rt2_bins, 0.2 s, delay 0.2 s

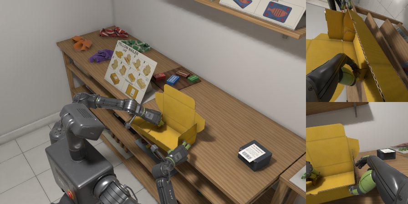R 485 -131 923, 57 61 -55, 82 -41 39, 66, tips 14 6 124, 24 88 125, 6 87 125, -10 40 66, -22 39 60. L 571 104 880, 62 16 -77, -28 96 -2, 0, tips 15 -44 121, 19 -56 124, 8 -55 122, -10 -43 56, -22 -42 51. Base. Camera -303 -823 2022, 53 59 -61, 74 -67 0

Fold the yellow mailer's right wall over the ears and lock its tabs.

0 133 130 129 119 130 134 84 129 128 128 128 128 128 128 128 128 128 128 128 128 128 128 128 128 128 128 128 128 255 128 128 128 128 128 128 128 128 128 128 128 128 128 128 128 128 128 128
